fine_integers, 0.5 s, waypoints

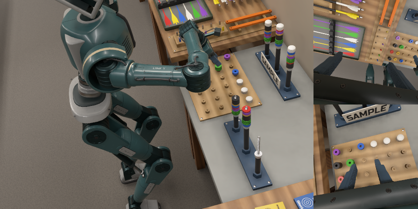R 477 -67 924, 48 1 -88, 0 -100 -1, 44. L 508 303 1176, 0 0 -100, 0 -100 0, 110. Base. Camera 139 -1327 2049, 3 70 -72, 97 -20 -16
47655,-6745,92432,-30340,40,-7736,4378,50773,30292,117599,31414,25,3,11000,0,0,0

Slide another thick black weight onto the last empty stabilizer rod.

50098,6130,85623,-30339,54,-7606,4379,50756,30265,117619,31414,15,8,11000,-3,-3,0
